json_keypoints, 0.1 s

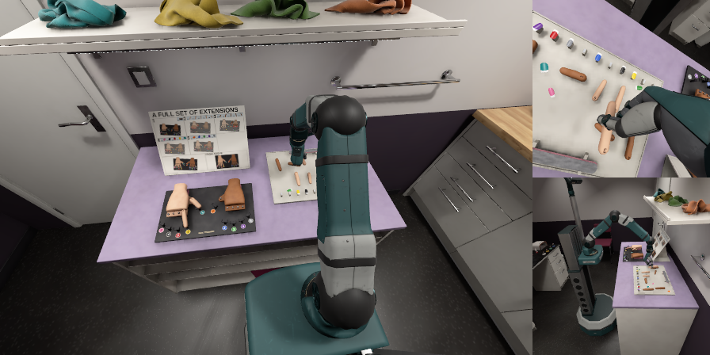R 637 -82 98, 57 -22 -79, -74 29 -61, 0, tips 46 38 121, 21 50 122, 6 40 64. Base. Head -9 52. Camera 15 161 781, 61 -9 -78, -15 -99 0
{"arm": {"points": [568.7, -55.7, 193.1, 644.2, -84.8, 103.8, 629.4, -79.0, 91.7], "thumb": [46.4, 37.9, 121.0], "index": [20.5, 49.6, 121.6], "middle": [5.9, 40.0, 63.8]}, "base": [0.0, 0.0, 0.000], "head": [-0.151, 0.902]}

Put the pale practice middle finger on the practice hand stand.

{"arm": {"points": [531.6, 8.4, 199.0, 605.7, -24.0, 109.7, 591.1, -17.6, 97.6], "thumb": [40.9, 42.0, 121.0], "index": [20.5, 47.5, 120.6], "middle": [5.8, 40.2, 64.1]}, "base": [-0.1, 0.0, 0.000], "head": [-0.148, 0.901]}
